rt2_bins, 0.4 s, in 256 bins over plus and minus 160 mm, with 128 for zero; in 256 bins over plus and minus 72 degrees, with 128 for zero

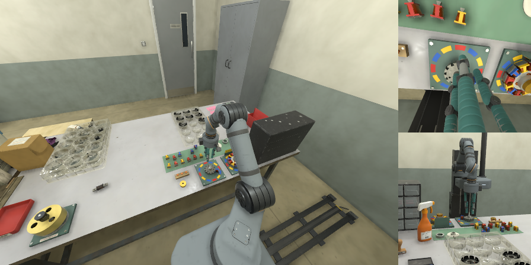R 552 -145 99, 0 1 -100, 78 -63 0, 36. Base. Camera 20 138 820, 71 -28 -64, -37 -93 0

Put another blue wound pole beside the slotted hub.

0 197 157 125 127 129 170 184 128 128 128
